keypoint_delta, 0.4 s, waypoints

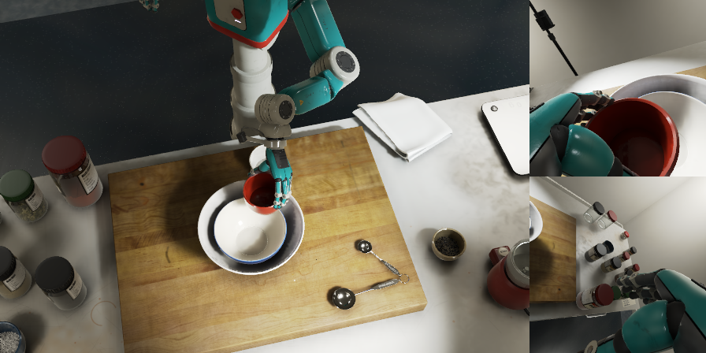R -198 780 878, 0 100 0, -54 0 -84, 63, tips 10 -8 81, 14 69 82, 3 70 83, -8 70 80, -19 69 68. L -26 1058 627, -45 84 -32, -59 0 81, 63, tips 10 15 78, 14 -74 79, 3 -74 81, -9 -71 80, -18 -67 69. Camera 1248, -2 85 53, 100 2 0

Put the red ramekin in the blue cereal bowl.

R500500500 L507500500500500497502500498t498485504i498511503m502508501r501508502l500500500
